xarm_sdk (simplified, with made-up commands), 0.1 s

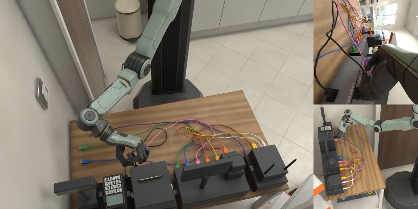R 783 -239 122, 72 18 -67, -11 98 15, 5, tips 23 40 128, 24 75 130, 8 52 89, -13 48 79. Base. Camera 1149 -179 1108, -55 4 -84, 9 100 -2
arm.set_servo_cartesian([783.0, -239.2, 122.3, 167.2, 46.5, 177.0])
arm.set_gripper_position(36)
arm.move_thumb(22.8, 39.6, 127.9)
arm.move_index(23.7, 75.1, 130.4)
arm.move_middle(7.9, 52.1, 89.0)
arm.move_ring(-13.3, 48.3, 79.4)
base.move(0.0, 0.0, 0.0)

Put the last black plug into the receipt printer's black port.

arm.set_servo_cartesian([783.5, -240.0, 122.4, 167.2, 46.4, 177.1])
arm.set_gripper_position(76)
arm.move_thumb(20.9, 33.6, 128.9)
arm.move_index(23.6, 75.8, 130.4)
arm.move_middle(7.9, 52.3, 88.7)
arm.move_ring(-13.2, 48.6, 79.7)
base.move(-0.2, 0.0, 0.0)
